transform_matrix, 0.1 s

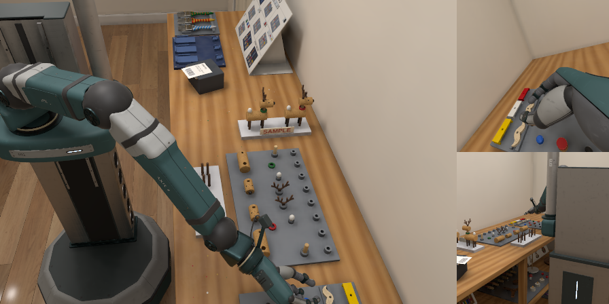R 562 646 923, 0 88 -47, 100 0 0, 10, tips 15 29 125, 15 64 125, 7 43 74. Base. Camera 895 403 1707, -70 10 -71, 13 99 2
matrix: 0.000 1.000 -0.003 0.562 0.472 0.003 0.882 0.646 0.882 -0.001 -0.472 0.923; gripper: 0.010; thumb: 0.015 0.029 0.125; index: 0.015 0.064 0.125; middle: 0.007 0.043 0.074
base: 0.000 0.000 0.000

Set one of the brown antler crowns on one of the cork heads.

matrix: -0.002 1.000 -0.003 0.561 0.472 0.003 0.882 0.646 0.882 0.001 -0.472 0.923; index: 0.015 0.065 0.125
base: -0.021 0.000 0.000
